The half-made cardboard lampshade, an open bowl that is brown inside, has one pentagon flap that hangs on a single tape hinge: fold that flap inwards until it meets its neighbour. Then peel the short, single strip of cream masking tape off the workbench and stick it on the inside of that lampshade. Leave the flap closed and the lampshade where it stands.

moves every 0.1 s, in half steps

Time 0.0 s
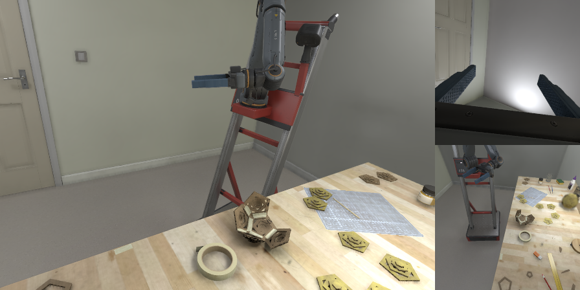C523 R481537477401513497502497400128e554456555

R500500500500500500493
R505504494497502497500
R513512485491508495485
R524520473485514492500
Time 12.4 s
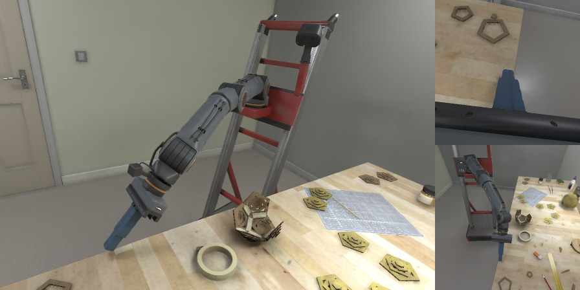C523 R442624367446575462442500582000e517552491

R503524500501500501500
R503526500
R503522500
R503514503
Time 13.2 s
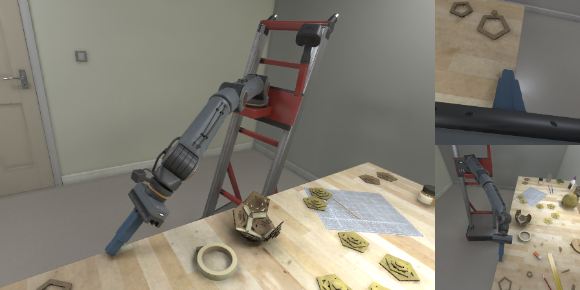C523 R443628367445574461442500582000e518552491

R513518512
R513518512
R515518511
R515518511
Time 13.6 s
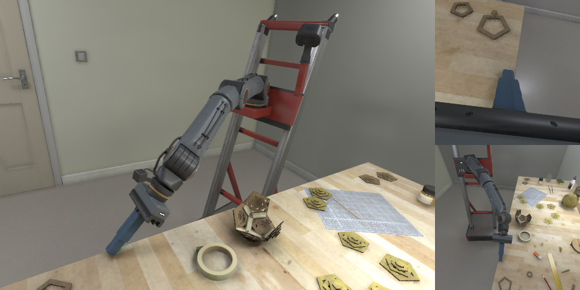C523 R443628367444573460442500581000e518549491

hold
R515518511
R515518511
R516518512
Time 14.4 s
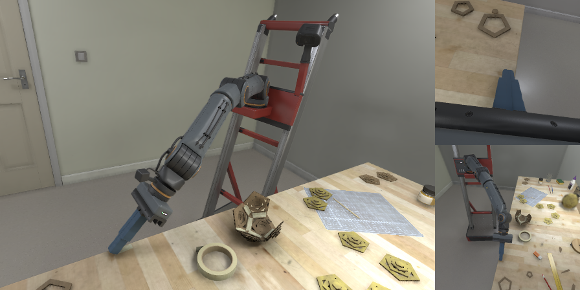C523 R444628368444573461442500582000e519547491

hold
R510518509
R512518511
hold
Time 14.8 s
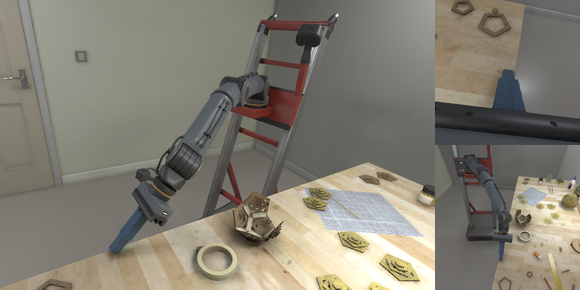C523 R445628368444573461442500581000e519546491

hold
R512518508
R513518509
hold
R512518511
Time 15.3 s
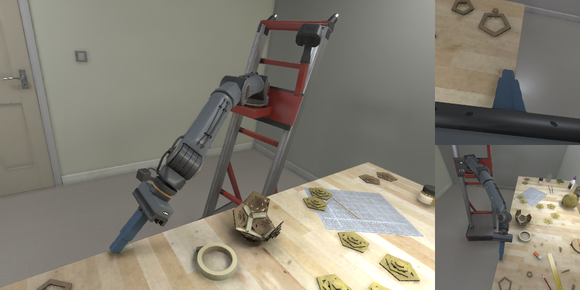C523 R445628368444573461442500582000e519545491

hold
hold
hold
R504508504
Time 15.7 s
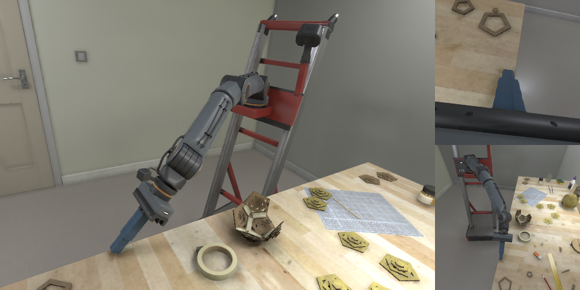C523 R445628368444573461442500582000e519545491

R499500501504500493529
R496494502501500487500
R494488503498500485500
R494490503496500483500
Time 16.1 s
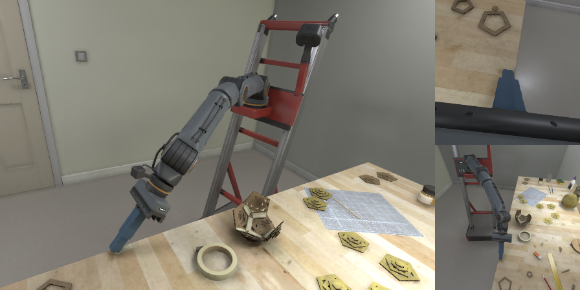C523 R445627368449577461442503582000e517546492

R494498503496500483500
R494502503497500489500
hold
hold
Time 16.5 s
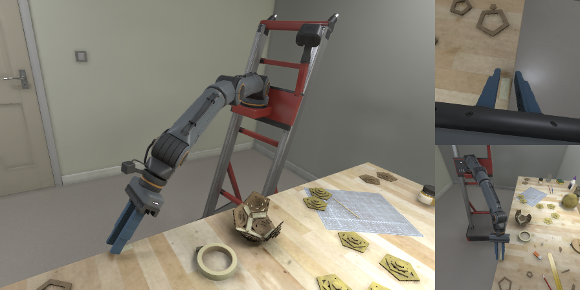C523 R444627369456580459443510581029e514546493

hold
R500504500500498500500
R500510500
R500516500
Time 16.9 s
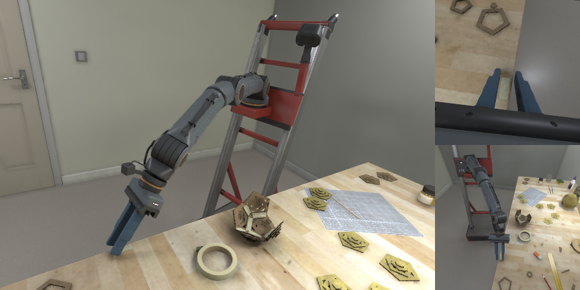C523 R444628369457580459442510581029e514546493

R499516499
R496516499
R493522502
R492524503
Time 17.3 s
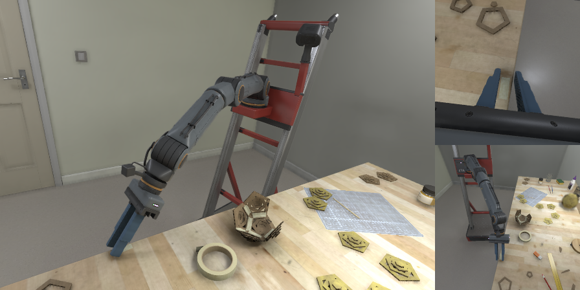C523 R444629369457580458442511580029e514547493

R490524505
R490524508
R489524509
R489524509
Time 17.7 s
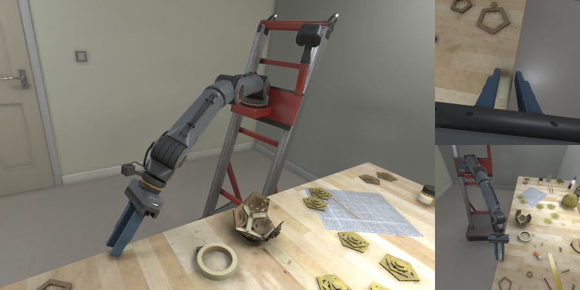C523 R444629369458580457441512580031e514545493

R488524510
R485524511
R485524511
R485524513
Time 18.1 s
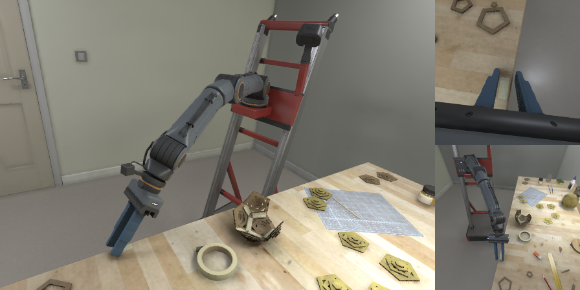C523 R444629369458580456441513580032e513544493

hold
R485524513506502503506
hold
R484524515
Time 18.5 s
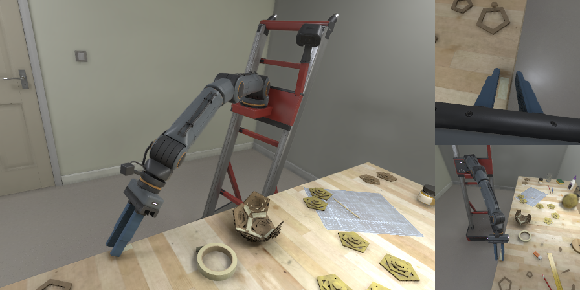C523 R444629369459580456441513579033e513544493

hold
hold
R482524516
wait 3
R484522518
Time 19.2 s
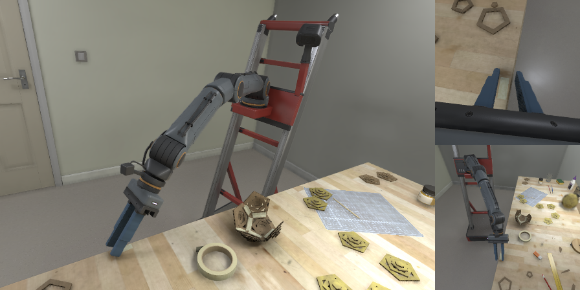C523 R444629369459580455441514579033e513543494

hold
R482522519
hold
R482522519
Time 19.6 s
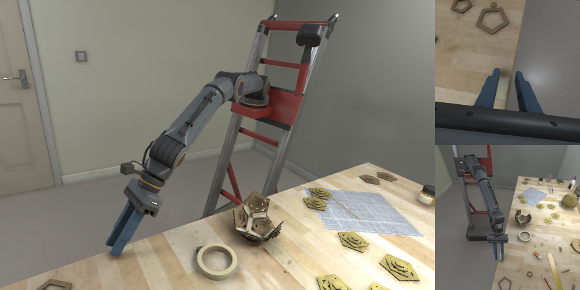C523 R443629370459579455441514579033e513542494

hold
R484522518
R482522519
hold
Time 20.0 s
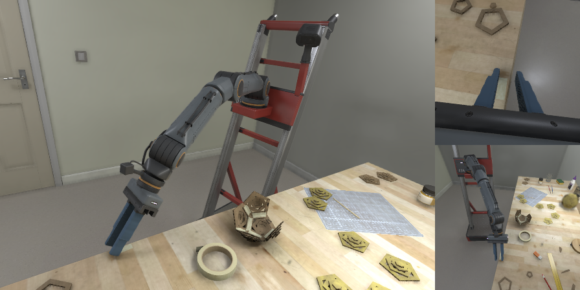C523 R443629370458579455441514579033e513542494

hold
hold
hold
R489522515507504501500
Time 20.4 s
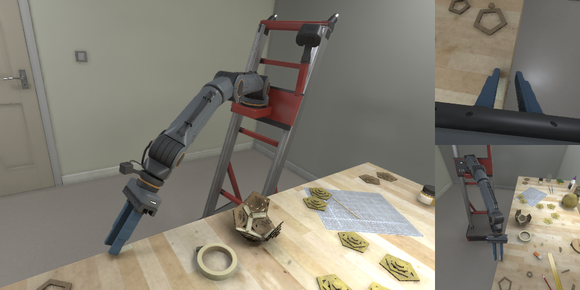C523 R442629370458579456441513580032e513542494

hold
hold
R491522516
R489522517
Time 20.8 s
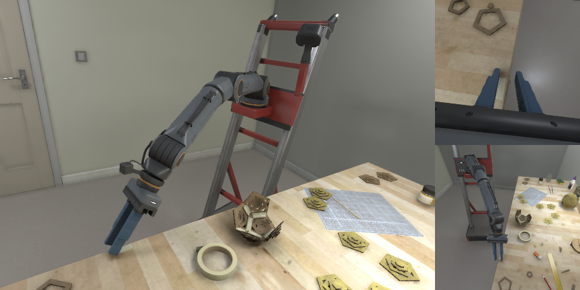C523 R442629370458579456442513580032e513542494

hold
R491522519
hold
hold
R492522517
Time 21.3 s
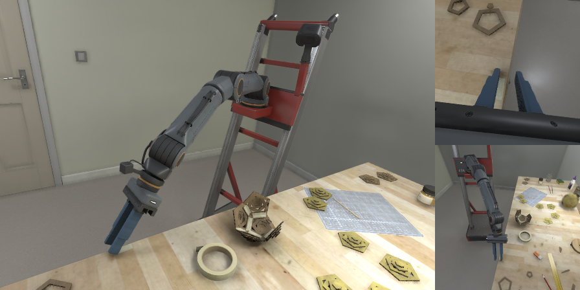C523 R442629371458579456442513580032e513541494

R491522519
hold
hold
R494522519
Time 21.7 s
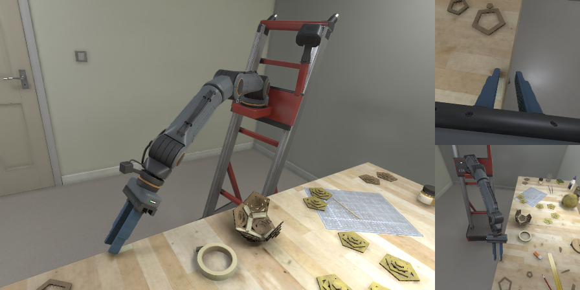C523 R442629371458579456442513580032e512541494

hold
hold
hold
R499512507508500500510
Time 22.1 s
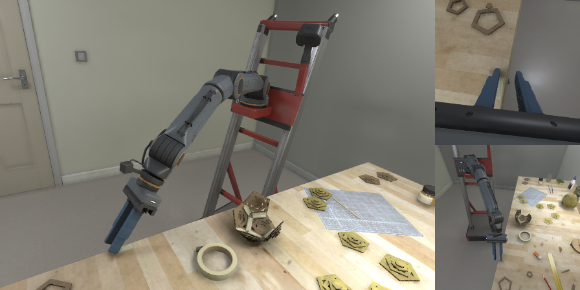C523 R442629371457579456442513580032e512540494

R503502497507500498500
R503498497501500487503
R503494497490498475500
R507496495486496468500
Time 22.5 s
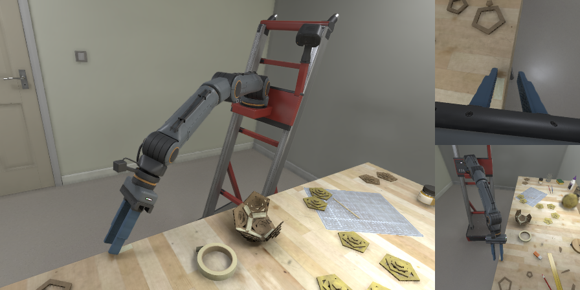C523 R442628371466582455443520580042e510542495

R510500492484496467500
R508508491484494467500
R503510497484494470500
R501512499491496481500
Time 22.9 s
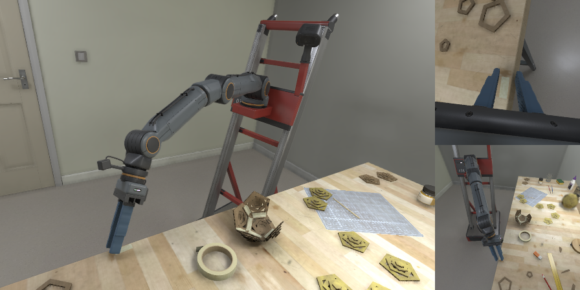C523 R444630369488582444447542574033e503547498

R499508501495498493500
R499512501
R496510502
R497512503
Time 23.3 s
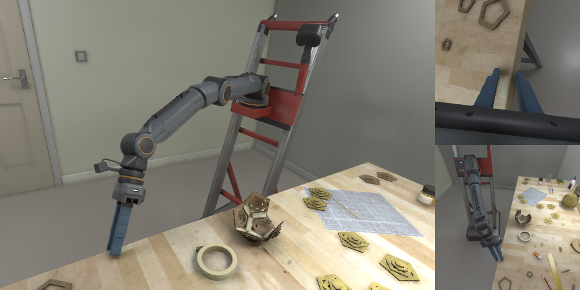C523 R444631369491581442448546572033e502549499

R495516506
R492516509
R491516510
R491516513
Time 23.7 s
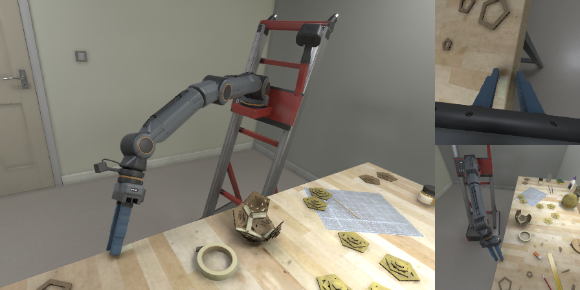C523 R444631369492580441448547571036e501548499

R489516515
R488516516504502501507
hold
R487516515506500503500
